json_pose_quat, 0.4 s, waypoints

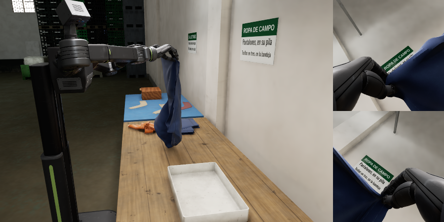R 570 -217 1401, 77 28 -57, 54 19 82, 0, tips 11 33 105, 19 41 105, 4 43 106, -11 38 103, -23 40 92. L 569 209 1401, 77 -28 -57, -54 19 -82, 0, tips 13 -30 105, 18 -42 105, 4 -42 106, -10 -39 102, -23 -40 91. Base. Camera 363 -1360 1470, 14 95 -28, 99 -15 -1
{"right": {"position": [0.570, -0.217, 1.401], "rotation": [0.264, 0.508, 0.726, 0.380], "gripper": 0.000, "thumb": [0.011, 0.033, 0.105], "index": [0.019, 0.041, 0.105], "middle": [0.004, 0.043, 0.106], "ring": [-0.011, 0.038, 0.103], "little": [-0.023, 0.040, 0.092]}, "left": {"position": [0.569, 0.209, 1.401], "rotation": [0.266, -0.512, 0.724, -0.378], "gripper": 0.000, "thumb": [0.013, -0.030, 0.105], "index": [0.018, -0.042, 0.105], "middle": [0.004, -0.042, 0.106], "ring": [-0.010, -0.039, 0.102], "little": [-0.023, -0.040, 0.091]}, "base": [0.000, 0.000, 0.000]}

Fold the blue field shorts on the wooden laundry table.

{"right": {"rotation": [0.265, 0.513, 0.725, 0.376], "thumb": [0.017, 0.067, 0.086], "index": [0.015, 0.022, 0.095], "middle": [0.004, 0.032, 0.100], "ring": [-0.011, 0.038, 0.102]}, "left": {"position": [0.568, 0.209, 1.401], "rotation": [0.266, -0.512, 0.724, -0.379], "thumb": [0.017, -0.065, 0.086], "index": [0.015, -0.021, 0.095], "middle": [0.004, -0.032, 0.100], "ring": [-0.010, -0.038, 0.102]}, "base": [0.000, 0.000, -0.001]}
